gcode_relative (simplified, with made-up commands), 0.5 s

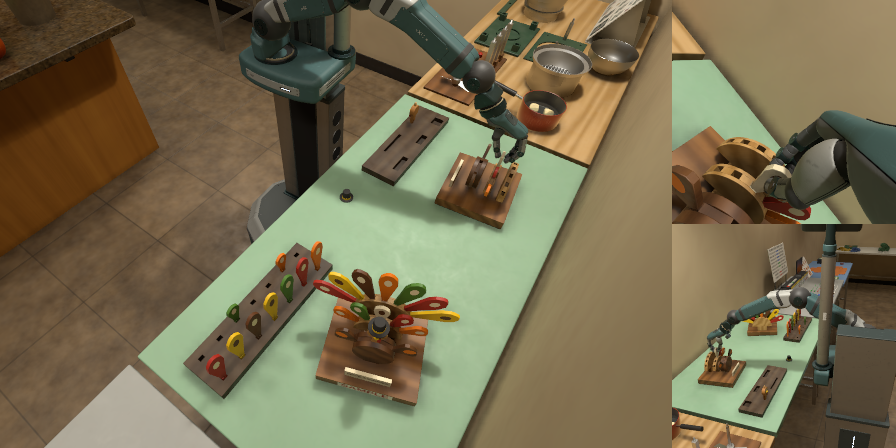R 46 763 163, 7 8 -99, -10 99 7, 9, tips 16 34 124, 22 58 126, 4 58 126. Base. Camera 980 811 920, -51 -32 -80, -54 84 1

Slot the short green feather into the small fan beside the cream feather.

G91 G1 X-0.9 Y-2.1 Z16.5 A0.0 B0.0 C0.0 S23.3
M100 (thumb) -1.1 -1.5 0.0
M100 (index) -1.0 2.1 -0.8
M100 (middle) 0.0 3.4 -0.1
